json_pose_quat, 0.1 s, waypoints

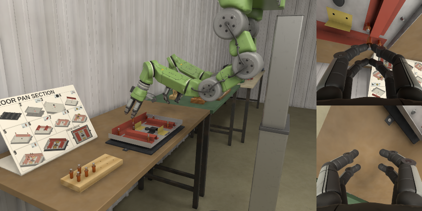R 494 -196 969, 0 0 -100, 73 69 -1, 43, tips 19 -30 147, 18 30 147, -18 29 146, -18 -29 146. L 540 216 986, 40 13 -91, -29 96 1, 4, tips 19 10 147, 18 -10 147, -18 -6 146, -18 6 146. Base. Camera -124 1178 1352, 45 -85 -27, -88 -47 2
{"right": {"position": [0.494, -0.196, 0.969], "rotation": [0.002, -0.395, -0.919, 0.002], "gripper": 0.043, "thumb": [0.019, -0.030, 0.147], "index": [0.018, 0.030, 0.147], "middle": [-0.018, 0.029, 0.146], "ring": [-0.018, -0.029, 0.146]}, "left": {"position": [0.540, 0.216, 0.986], "rotation": [0.214, -0.142, 0.966, 0.036], "gripper": 0.004, "thumb": [0.019, 0.010, 0.147], "index": [0.018, -0.010, 0.147], "middle": [-0.018, -0.006, 0.146], "ring": [-0.018, 0.006, 0.146]}, "base": [0.000, 0.000, 0.000]}

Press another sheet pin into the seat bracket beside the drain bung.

{"right": {"position": [0.494, -0.195, 0.969], "thumb": [0.019, -0.029, 0.147], "ring": [-0.018, -0.028, 0.146]}, "left": {"position": [0.544, 0.167, 0.980], "rotation": [0.214, -0.140, 0.966, 0.031], "gripper": 0.000, "thumb": [0.019, 0.004, 0.145], "index": [0.018, -0.002, 0.144], "middle": [-0.018, -0.001, 0.144], "ring": [-0.018, 0.001, 0.144]}}
